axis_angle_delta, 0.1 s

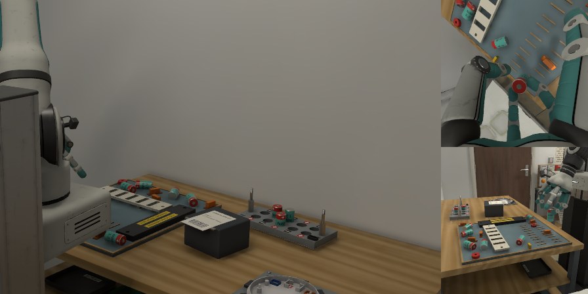R 485 306 143, 46 -9 -88, -77 45 -45, 36, tips 0 -23 144, 99 -32 140, 19 21 146, -18 21 146, -100 -32 139. Base. Camera -781 -792 644, 87 43 -26, 45 -89 4

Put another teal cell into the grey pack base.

position: 1.8 -3.8 0.0; rotation: 0.28 0.02 -0.96 19.8; gripper: 2.1; thumb: 0.0 0.0 0.0; index: -0.7 0.2 0.4; middle: -0.5 -0.2 -0.2; ring: 0.5 -0.2 -0.2; little: 0.7 0.2 0.4
base: 0.0 0.0 0.0
